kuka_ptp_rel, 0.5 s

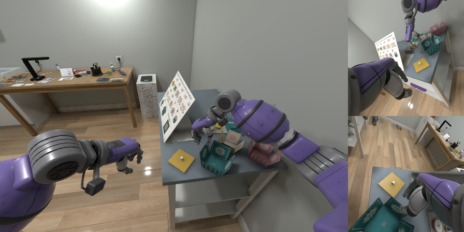R joints 61 53 -29 101 69 -85 -13, 487 -276 114, -20 -14 -97, 72 65 -25, 25, tips 15 26 124, 21 65 126, 4 67 125, -13 66 122. L joints 73 38 -52 128 51 -75 21, 434 14 168, 6 -7 -100, -62 78 -9, 11, tips 15 -28 124, 15 -65 126, 7 -43 74, -10 -40 66. Torso joints 426. Base. Camera 170 -29 542, 76 -27 -60, -34 -94 0

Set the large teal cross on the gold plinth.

R: PTP_REL {A1 -5.53, A2 0.67, A3 -0.10, A4 -0.82, A5 -1.52, A6 5.46, A7 -2.22}
R: GRIP(20.7)
R: SET_thumb({thumb_x 0.0, thumb_y -0.9, thumb_z 1.8})
R: SET_index({index_x 0.0, index_y 2.2, index_z 0.6})
R: SET_middle({middle_x -1.0, middle_y -0.6, middle_z -0.2})
L: GRIP(10.8)
